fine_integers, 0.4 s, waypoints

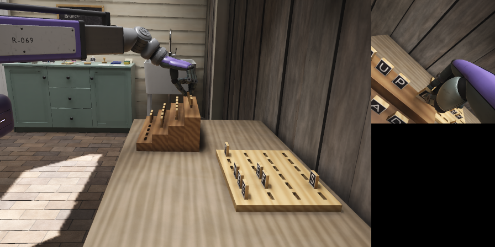R 579 475 189, 27 -8 -96, 96 4 27, 4, tips 16 38 123, 22 57 122, 4 57 124, -9 31 78, -18 32 70. Base. Camera 526 -543 382, 5 96 -29, 100 -4 3
57913,47480,18900,20116,20653,1896,393,1555,3826,12256,2181,5734,12174,442,5705,12435,-882,3133,7798,-1823,3218,7018,0,0,0

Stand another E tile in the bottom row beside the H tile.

46719,56357,17909,19682,20313,2095,0,1491,4757,11937,2145,5330,12094,453,5241,12255,-892,3121,7691,-1785,3253,7093,-6,4,0
